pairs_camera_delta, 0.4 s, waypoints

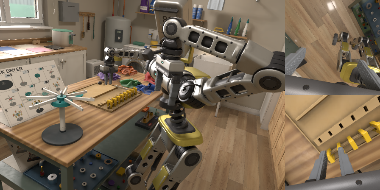R -232 -84 1398, -12 92 37, 76 -16 63, 24. L 72 -3 684, -11 92 37, -29 -39 88, 110. Base. Camera 631, 11 -92 -37

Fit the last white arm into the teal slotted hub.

R: position x=+55 y=-13 z=+138 rotation rx=+1.5 ry=-10.0 rz=-3.9 | L: position x=+0 y=+0 z=+0
